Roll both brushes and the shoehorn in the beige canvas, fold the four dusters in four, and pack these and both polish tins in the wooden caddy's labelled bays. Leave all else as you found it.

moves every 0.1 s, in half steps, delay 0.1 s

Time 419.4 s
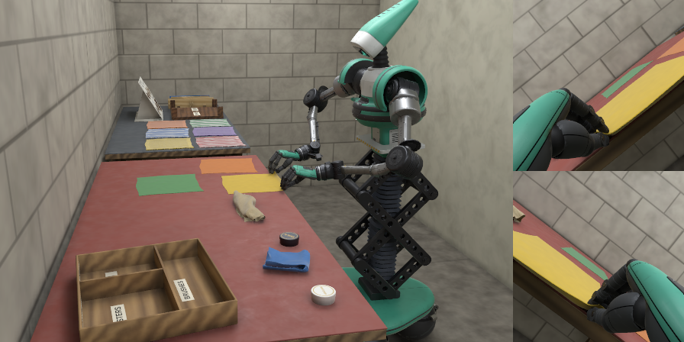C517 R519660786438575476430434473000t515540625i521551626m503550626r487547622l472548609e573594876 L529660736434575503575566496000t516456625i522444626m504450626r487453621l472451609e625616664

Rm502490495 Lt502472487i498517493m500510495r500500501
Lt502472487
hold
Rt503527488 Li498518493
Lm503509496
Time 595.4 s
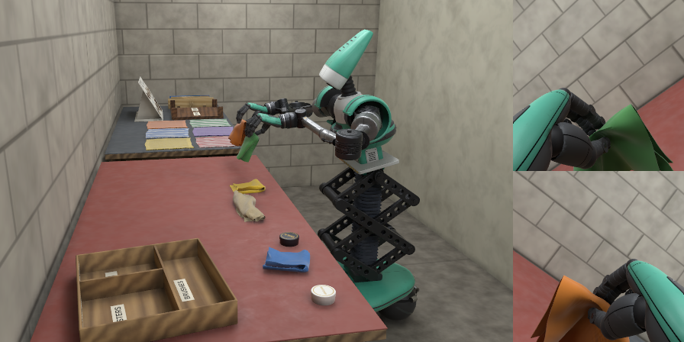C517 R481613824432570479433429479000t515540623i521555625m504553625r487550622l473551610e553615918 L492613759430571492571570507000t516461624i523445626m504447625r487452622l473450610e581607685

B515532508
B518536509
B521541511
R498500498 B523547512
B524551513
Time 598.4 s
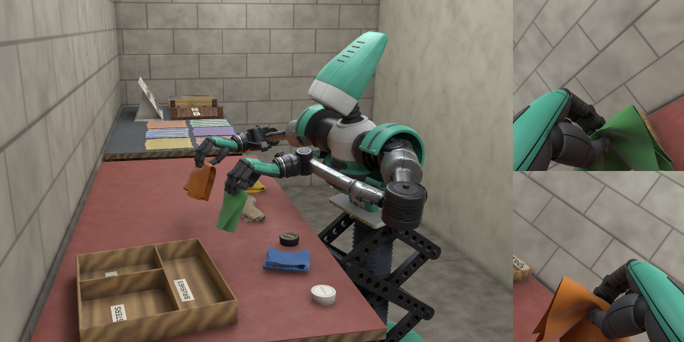C517 R456613641439570463440429463000t515540623i521555625m504553625r487550622l473551610e503615752 L482613581434571476567570524000t516461624i523445626m504447625r487452622l473450610e587607533

hold
hold
hold
hold
hold
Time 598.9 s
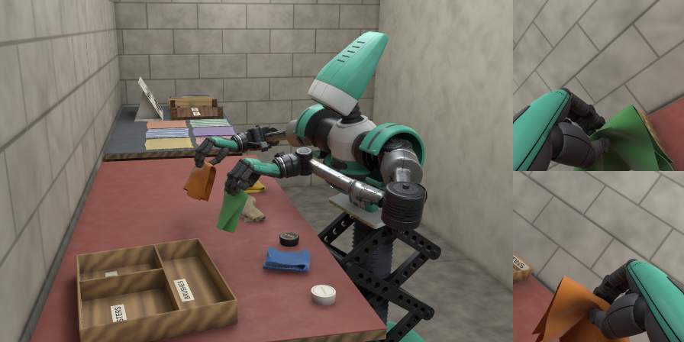C517 R456613641439570463440429463000t515540623i521555625m504553625r487550622l473551610e503615752 L482613581434571476567570524000t516461624i523445626m504447625r487452622l473450610e587607533

hold
hold
hold
hold
hold
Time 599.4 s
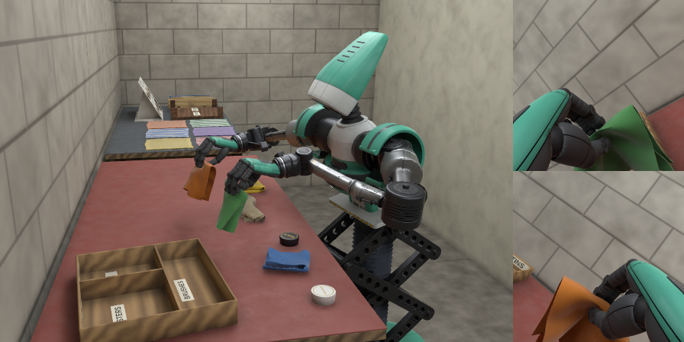C517 R456613641439570463440429463000t515540623i521555625m504553625r487550622l473551610e503615752 L482613581434571476567570524000t516461624i523445626m504447625r487452622l473450610e587607533

hold
hold
B500501500
B503506502
B509516504
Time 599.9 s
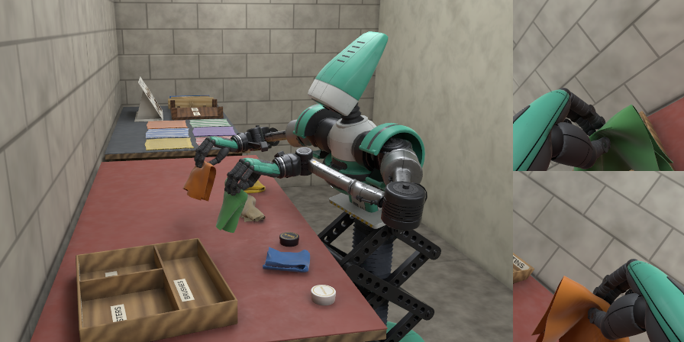C517 R456613641439570463440429463000t515540623i521555625m504553625r487550622l473551610e502615751 L482613581434571476567570524000t516461624i523445626m504447625r487452622l473450610e587607532

B516527507
B522537510
B527545513
B530551514
B531554514
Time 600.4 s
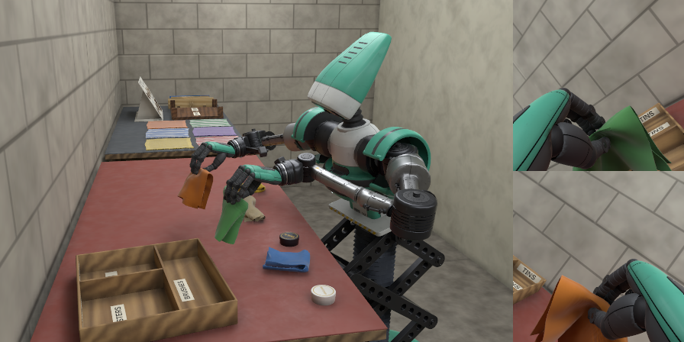C517 R455613614441570461441429461000t515540623i521555625m504553625r487550622l473551610e496615723 L483613555435571473566570527000t516461624i523445626m504447625r487452622l473450610e589607507

B531554514
B529551514
B527547513
B523540511
B518531509
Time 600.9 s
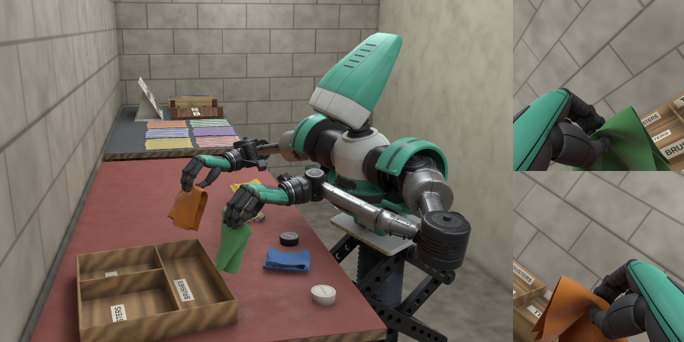C517 R454613574443571458443429458000t515540623i521555625m504553625r487550622l473551610e490615687 L486613517436571470565570530000t516461624i523445626m504447625r487452622l473450610e594607476

B512521506
B506510503
hold
hold
hold
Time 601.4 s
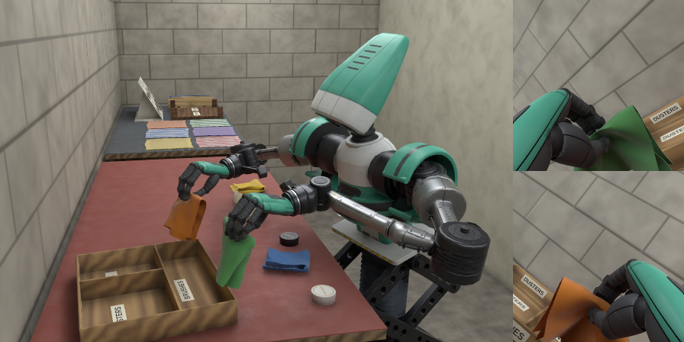C517 R455613564444570457444429457000t515540623i521555625m504553625r487550622l473551610e489615679 L487613507437571469564570531000t516461624i523445626m504447625r487452622l473450610e596607470

hold
hold
hold
hold
hold
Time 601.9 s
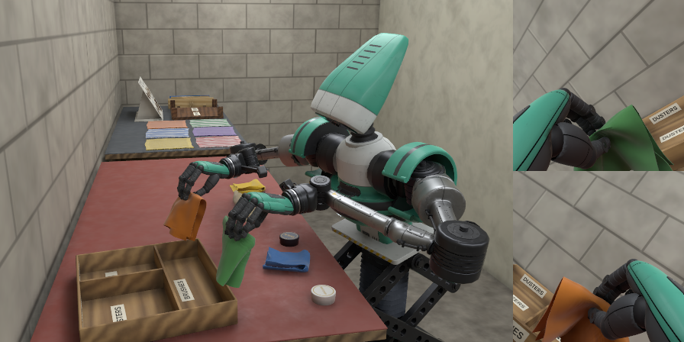C517 R455613564444570457444429457000t515540623i521555625m504553625r487550622l473551610e489615679 L487613507437571469564570531000t516461624i523445626m504447625r487452622l473450610e596607470

hold
hold
hold
hold
hold
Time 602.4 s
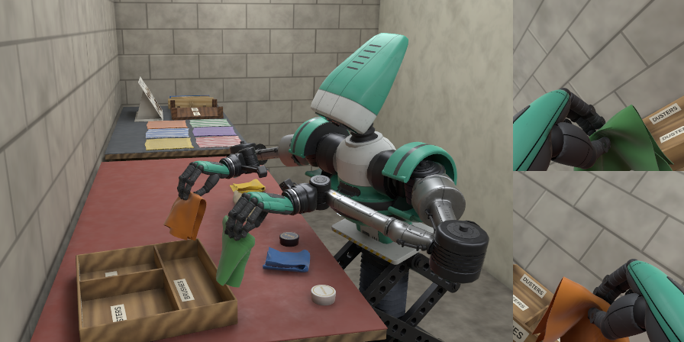C517 R455613564444570457444429457000t515540623i521555625m504553625r487550622l473551610e489615679 L487613507437571469564570531000t516461624i523445626m504447625r487452622l473450610e595607470

hold
hold
hold
L494500501
L487500502
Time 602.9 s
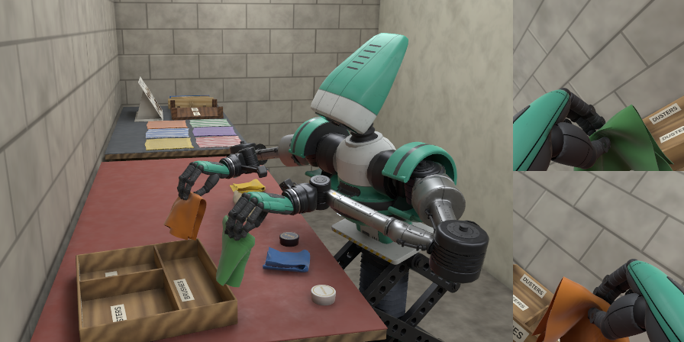C517 R455613564444570457444429457000t515540623i521555625m504553625r487550622l473551610e489615679 L486613507437571469564570531000t516461624i523445626m504447625r487452622l473450610e595607470

L477500501500502498500
L465498501
L455498501502502498500
L449500502503504496500
L440500502
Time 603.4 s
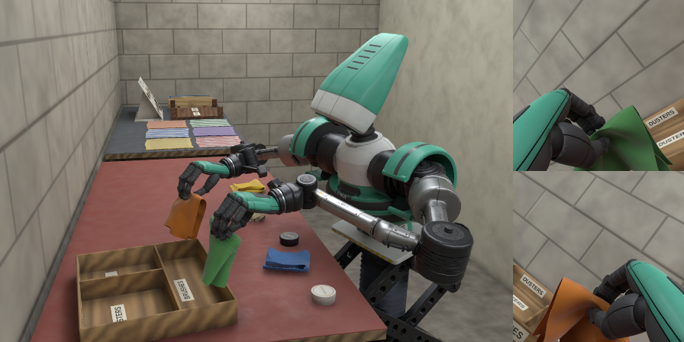C517 R455613564444570457444429457000t515540623i521555625m504553625r487550622l473551610e489615679 L476613508438573471567568530000t516461624i523445626m504447625r487452622l473450610e587608472

L436498501500504498500e451496512
L432500503501504496500
L430500502503504496500
L430500502503504496500
L431502500503504496500
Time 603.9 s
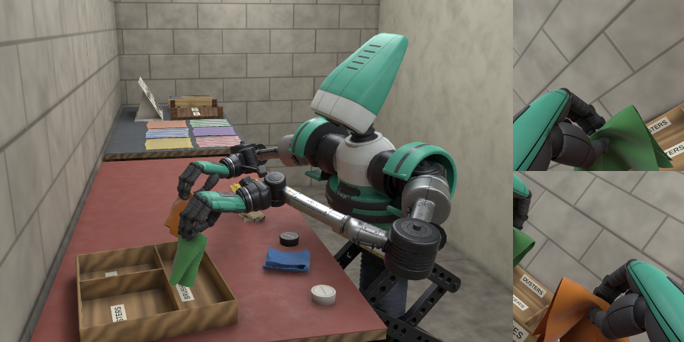C517 R455613564444570457444429457000t515540623i521555625m504553625r487550622l473551610e489615679 L457614508440576475570565529000t516461624i523445626m504447625r487452622l473450610e572608476

L433502501503504496500e452492523
L436500501503504496500
L443500501501504496500
L449502500501504496500
L454506497503504496500
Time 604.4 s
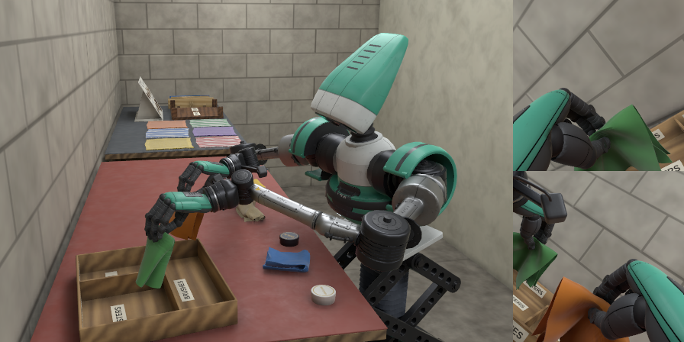C517 R455613564444570457444429457000t515540623i521555625m504553625r487550622l473551610e489615679 L440615509443579478574561527000t516461624i523445626m504447625r487452622l473450610e560606483

L455510493503502496500
L455516489503500495500
L454524486504500493500e470494525
L455530483501502494500e470494525
L457532481501502494500
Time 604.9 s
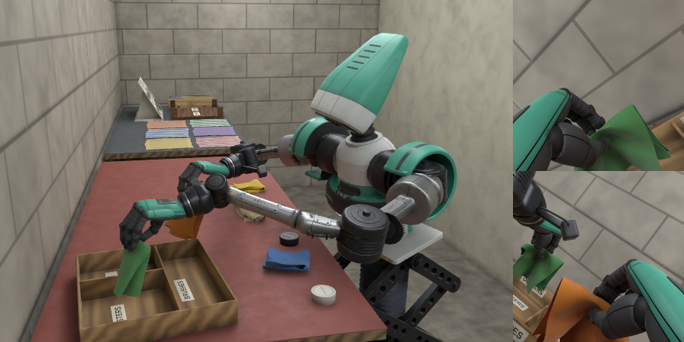C517 R455613564444570457444429457000t515540623i521555625m504553625r487550622l473551610e489615679 L428620506447583481578556528000t516462624i523445626m504447625r487452622l473450610e552605489

L459532481503500495500
L461532482503500495500
L467530483501500494500
L475526485501500496500
L482518490501500496500
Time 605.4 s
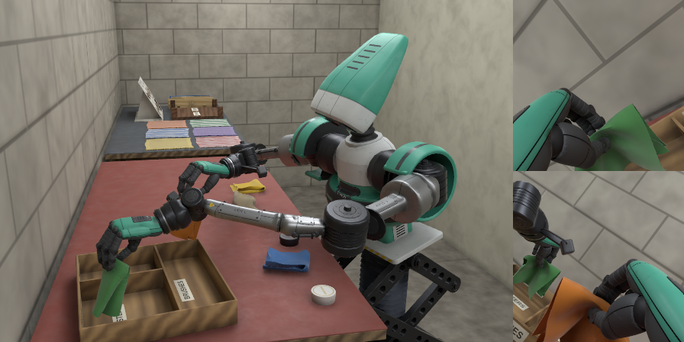C517 R454613564444570457444429457000t515540623i521555625m504553625r487550622l473551610e489615679 L418629501452586483581551529000t516462624i523445626m504447625r487452622l473450610e545606497

L489510494
L495502497
hold
hold
L502500500
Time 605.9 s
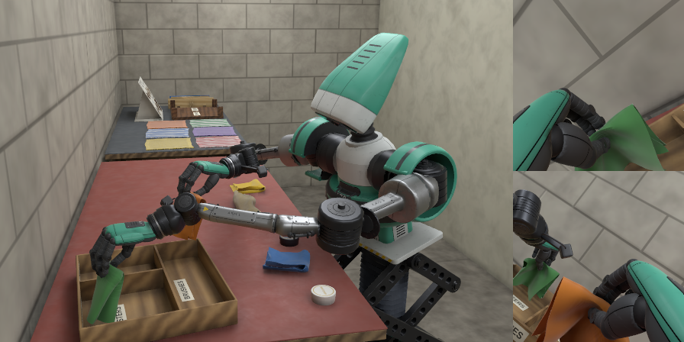C517 R455613564444570457444429457000t515540623i521555625m504553625r487550622l473551610e489615679 L416631500453587483582550529000t516462624i523445626m504447625r487452622l473450610e543606499

hold
hold
hold
hold
hold
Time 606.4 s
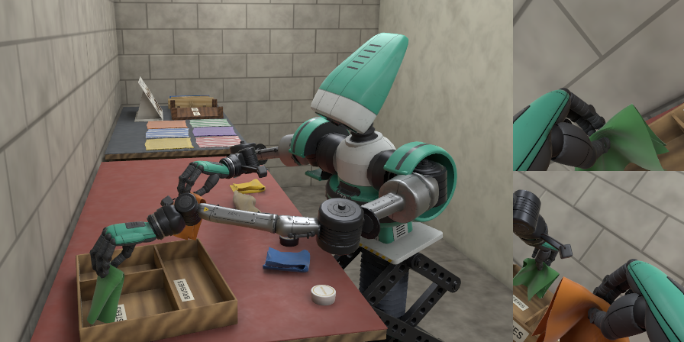C517 R455613564444570457444429457000t515540623i521555625m504553625r487550622l473551610e489615679 L416631500453587483582550529000t516462624i523445626m504447625r487452622l473450610e544606499

hold
hold
hold
hold
hold
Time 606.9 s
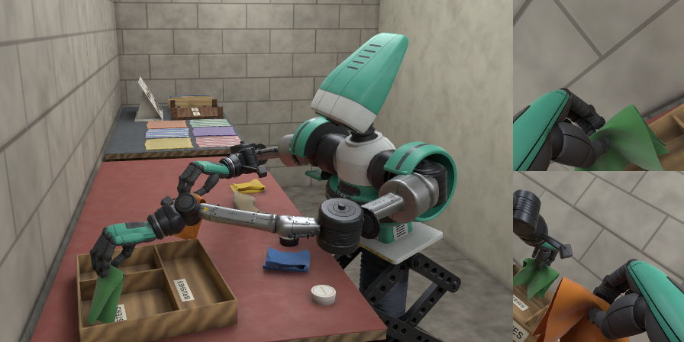C517 R455613564444570457444429457000t515540623i521555625m504553625r487550622l473551610e489615679 L416631500453587483582550529000t516462624i523445626m504447625r487452622l473450610e544606499

hold
L496498497
L491500496500502502500
L485500495499502504500
L481500492499500504500
L480500490499500506500
L479502492499500506500
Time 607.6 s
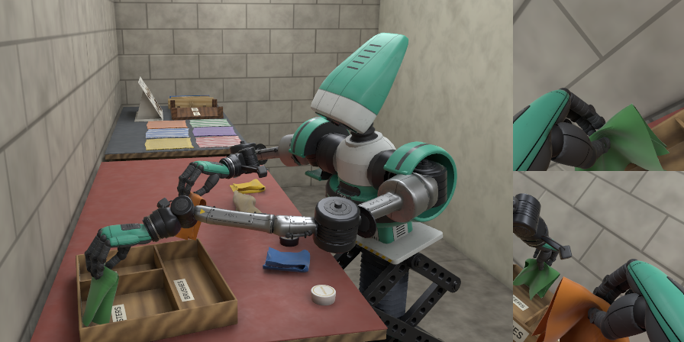C517 R455613564444570457444429457000t515540623i521555625m504553625r487550622l473551610e489615679 L413631499451585483581552528000t516462624i523445626m504447625r487452622l473450610e541606503

L483502492499500506500
L491502496499500506500
hold
L504504501500500498500
L508506502
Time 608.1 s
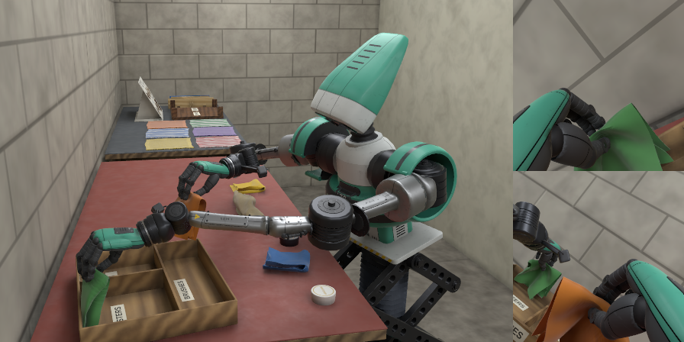C517 R455613564444570457444429457000t515540623i521555625m504553625r487550622l473551610e489615679 L409632498447583482579555527000t516462624i523445626m504447625r487452622l473450610e540606505

L511506504500500498500
L515508505503500496500
L517510506
L517510506501500496500
L517510508501500496500
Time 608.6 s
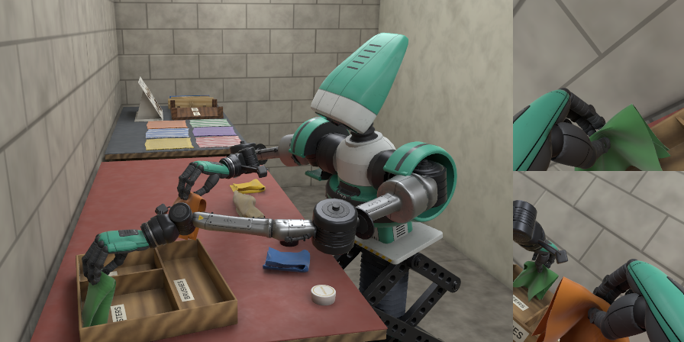C517 R455613564444570457444429457000t515540623i521555625m504553625r487550622l473551610e489615679 L413634499450585483580553528000t516462624i523445626m504447625r487452622l473450610e542608501

L517510508501500496500e509498486
L517512508501500494500
L519512506503500495500
L519514508503500495500
L519516506502500492500
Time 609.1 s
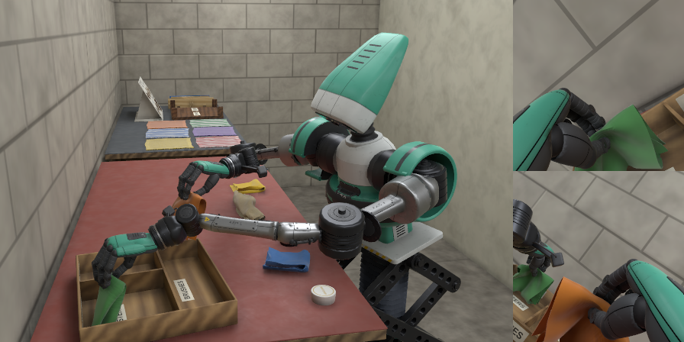C517 R455613564444570457444429457000t515540623i521555625m504553625r487550622l473551610e489615679 L418638501454587485582549529000t516462624i523445626m504447625r487452622l473450610e545609498

L521516508502500492500
L521516508504500493500
L521516506504500493500
L519518506502500492500
L519518508502500492500
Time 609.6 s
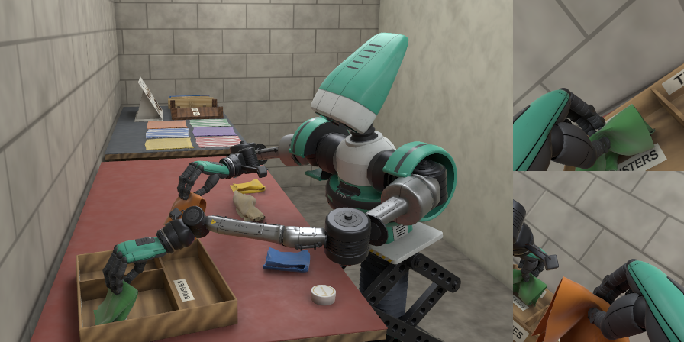C517 R455613564444570457444429457000t515540623i521555625m504553625r487550622l473551610e489615679 L424643503460591487585542530000t516462624i523445626m504447625r487452622l473450610e548611495

L519516508504500493500
L517516506504500493500
L515514507503500495500
L515514507503500495500
L513512505501500494500
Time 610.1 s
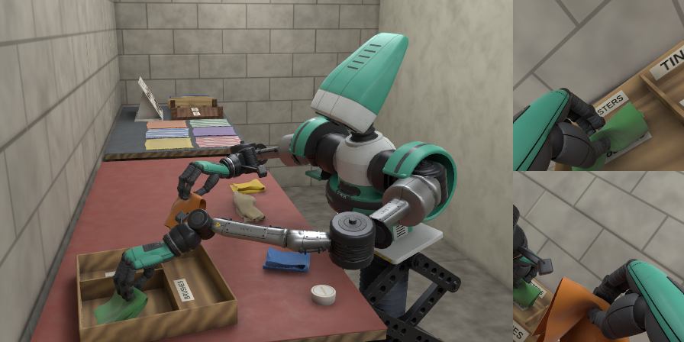C517 R455613564444570457444429457000t515540623i521555625m504553625r487550622l473551610e489615679 L429648505466593489588536531000t516462624i522445626m504447625r487452622l473450610e550612493

L512510502501500494500
L511510504501500494500
L511510504501500494500
L509510504503500495500
L507508504503500495500
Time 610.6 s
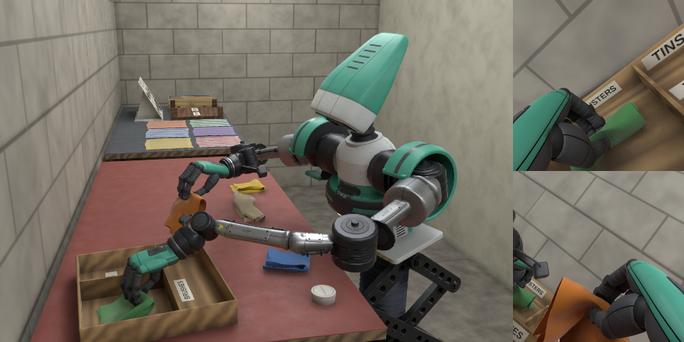C517 R455613564444570457444429457000t515540623i521555625m504553625r487550622l473551610e489615679 L432651506471595490590531532000t516462624i522445626m504447625r487452622l473450610e551613493

L507506504
L507506504500500498500e503496495
L508508502501500496500
L506506501
L506504501500500498500
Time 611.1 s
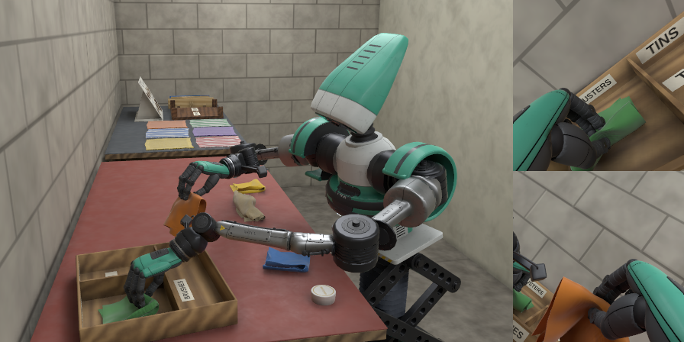C517 R455613564444570457444429457000t515540623i521555625m504553625r487550622l473551610e489615679 L434653506474596491591527532000t516462624i522445626m504447625r487452622l473450610e551612492

L506504501500500498500
L504502503
L504502503500500498500
hold
hold
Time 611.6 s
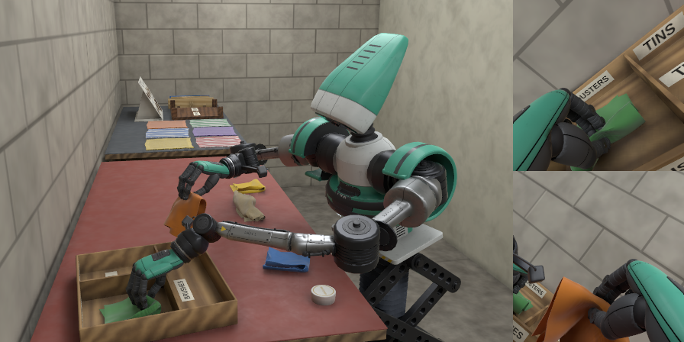C517 R455613564444570457444429457000t515540623i521555625m504553625r487550622l473551610e489615679 L435654507476597492591526532000t516462624i522445626m504447625r487452622l473450610e551613492

hold
L498498500502500498500t501481492i498512495m501505497r500500499l500499500
L498498500503500496500t500489496i498506497m501501498r500496500l499495500
L498498500501500494500t499502500i498496499m500494500r500489500l499490500
L498498498501500494500t499503501i499497500m500496501r500491500l499491500
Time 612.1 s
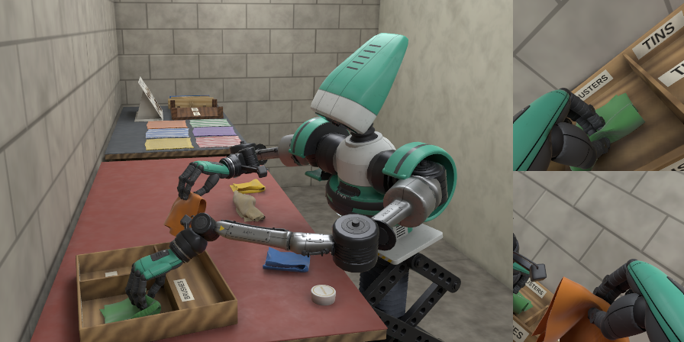C517 R455613564444570457444429457000t515540623i521555625m504553625r487550622l473551610e489615679 L435654507478597493592523532002t516461623i521444625m504445625r487447622l472446610e550612493

L496498499503502495500t499510501i500491500m500491501r501491499l500490500
L496498499503502495500t499505501i500496500m500496500r500496500l501495500
L498498500501500494500t500508500i500493500m500493500r500492500l500492500
L498498500501498494500t500501500i500499500m500499500r500497500l501497500
L498498500501500494500t500506500i500494500m500494500r500493500l500493500
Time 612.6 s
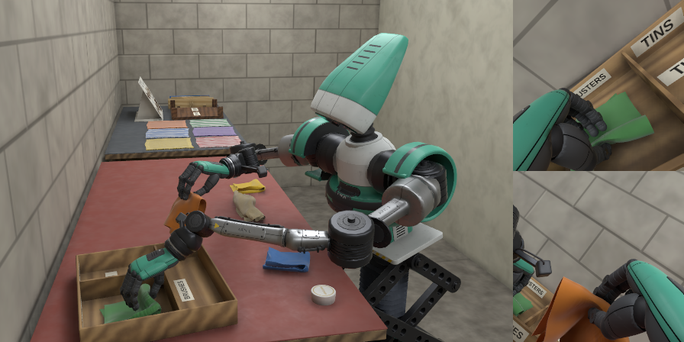C517 R455613564444570457444429457000t515540623i521555625m504553625r487550622l473551610e489615679 L434654507484599495593517533020t515471624i521436625m504436625r487436621l472434610e548611495

L498498500501500494500t500505500i500495500m500495500r500495500l500495500
L500498498r500495500
L504496501
L508492502
L510488502
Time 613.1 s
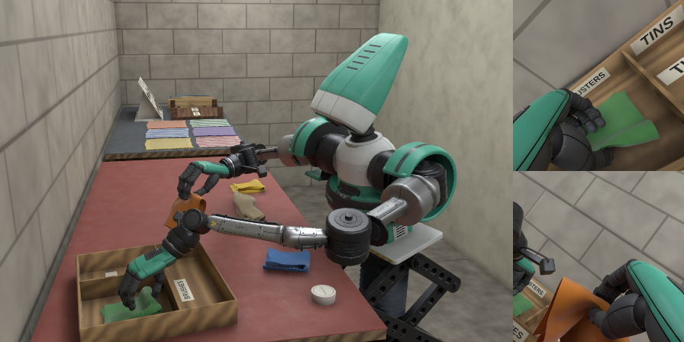C517 R455613564444570457444429457000t515540623i521555625m504553625r487550622l473551610e489615679 L435653507486599495593514533029t515475624i521431625m504431625r488430621l472429610e548610495

L509486504
L511486504
L511484504
L509484504
L505482503
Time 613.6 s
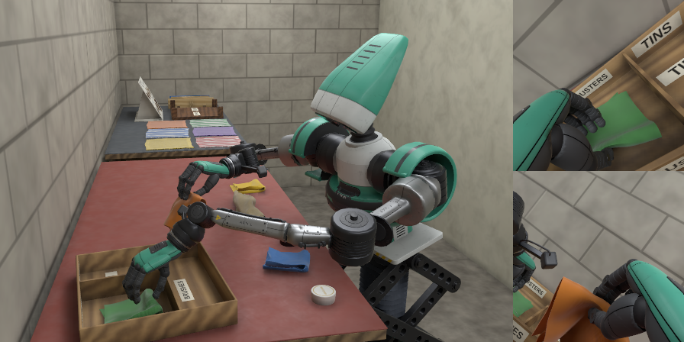C517 R455613564444570457444429457000t515540623i521555625m504553625r487550622l473551610e489615679 L437649508486599495593515533030t515475624i521431625m504431625r488430621l472429610e550609493

L505480503
L506476501
L506474501
L504472501e501482496
L504474501
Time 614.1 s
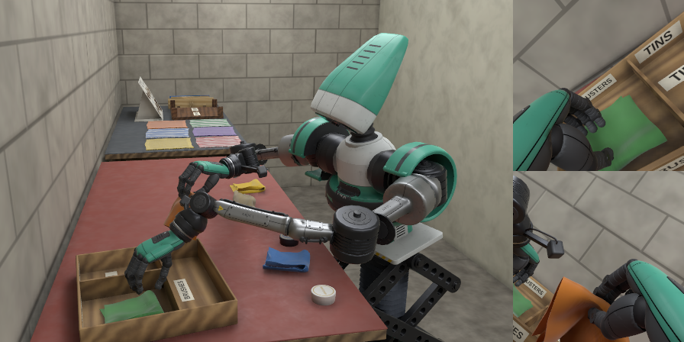C517 R455613564444570457444429457000t515540623i521555625m504553625r487550622l473551610e489615679 L439643508486599495593515533030t515475624i521431625m504431625r488430621l472429610e550606491

L504482501
L502488500
hold
hold
hold
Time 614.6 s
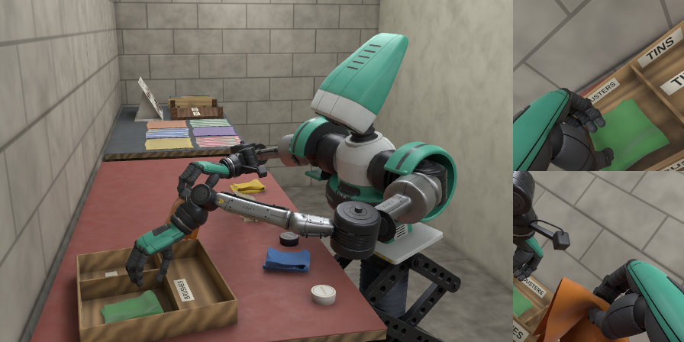C517 R455613564444570457444429457000t515540623i521555625m504553625r487550622l473551610e489615679 L439640508486599495593515533030t515475624i521431625m504431625r488430621l472429610e550605491

hold
L504496499
L507490497500502500500
L512482492500502502500
L518476491500504502500
L523470488500504502500
L525466487499504504500
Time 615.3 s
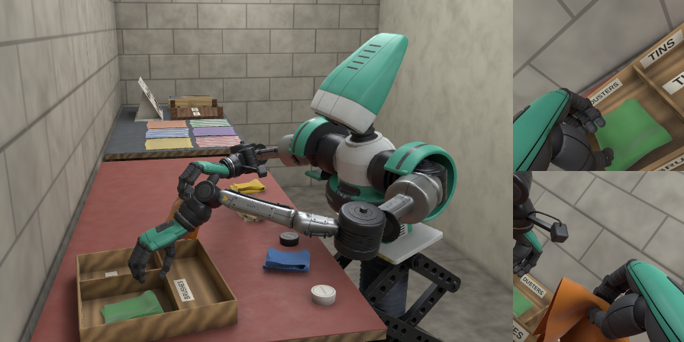C517 R455613564444570457444429457000t515540623i521555625m504553625r487550622l473551610e489615679 L442636506485599495594516531030t515475624i521431625m504431625r488430621l472429610e554604487

L530464484499504504500
L532464482499506504500
R499500496 L532464482500506502500
R494500489 L532466482500506502500
R490498480500502500500 L532470482500504502500
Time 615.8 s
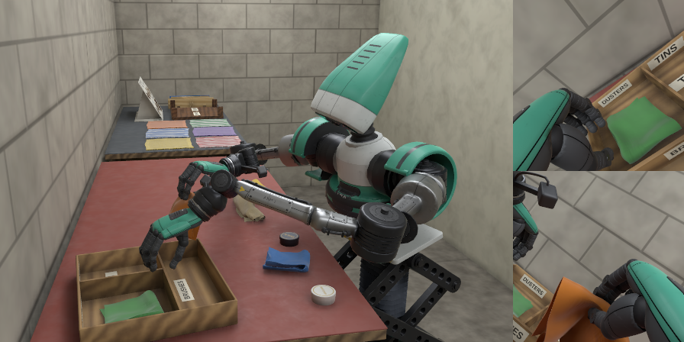C517 R454613563444570457444429457000t515540623i521555625m504553625r487550622l473551610e489616678 L450627502481598495595519526030t515475624i521431625m504431625r488430621l472429610e563602481

R486498471 L535478481500504502500e535490479
R479498461500502498500 L535482481500508502500e539492477
R474500456502504498500 L537484479500514502500e543496478
R474500450502504498500 L542484476500516502500
R472498445500504498500 L548484473500514502500
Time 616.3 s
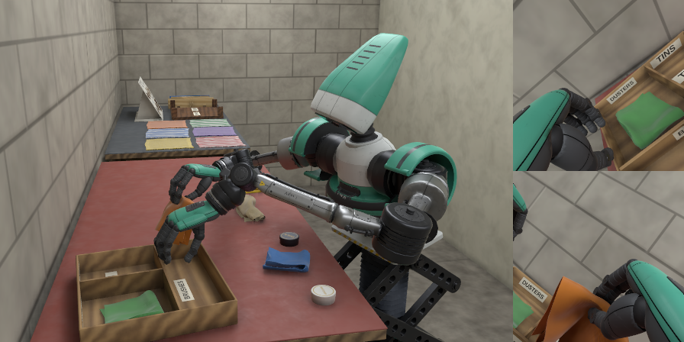C517 R449613554443572459442430458000t515540623i521555625m504553625r487550622l473551610e483620664 L459621496479598496596522518030t515475624i521431625m504431625r488430621l472429610e574600475

R469500443500504498500 L553486472502516502500
R467498440500504498500 L555484470502516502500
R465498440500506498500e487500432 L555486468500516500500
R467500442e489496434 L557488469500516500500
R468500445500504500500e492496439 L557488469500514502500
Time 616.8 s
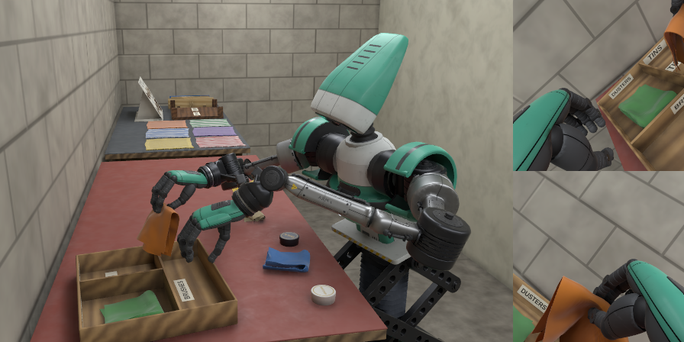C517 R439613538443573462439432460000t515540623i521555625m504553625r487550622l473551610e479622646 L474617488477597500597523504030t515475624i521431625m504431625r488430621l472429610e591600470

R468500447502504498500 L557488469500514502500
R469496451500504498500 L555488470500514500500
R472500456500504498500 L551490472500512500500
R473502460500506498500 L546490475500510500500
R475504462501506496500 L541492478502510500500
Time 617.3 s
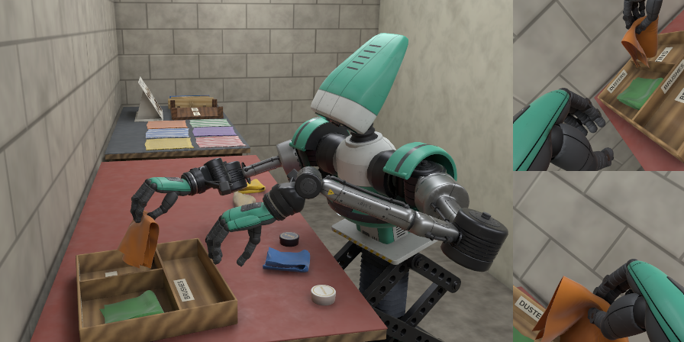C517 R431614524443575466436434461000t515540623i521555625m504553625r487550622l473551610e479620630 L488614480475597502596525491030t515475624i521431625m504431625r488430621l472429610e605600469

R475508462503504496500 L537494481502508500500
R473512462503504496500 L530494482500506500500
R471516461503506495500 L521496488500504500500
R471518461503506495500e510482451 L511498494500502500500
R471520461501506494500e512482451 L507500497500502500500
